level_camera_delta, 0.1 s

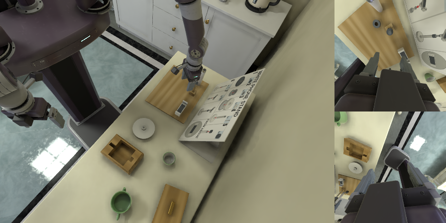R -340 600 246, 1 100 0, -100 1 -1, 94. L 167 743 537, 0 100 -1, 30 -1 -95, 61. Base. Camera 1694, 8 89 45, 100 -9 0

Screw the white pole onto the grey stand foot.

R500500500500500500500 L541494540500483500500 B500500500
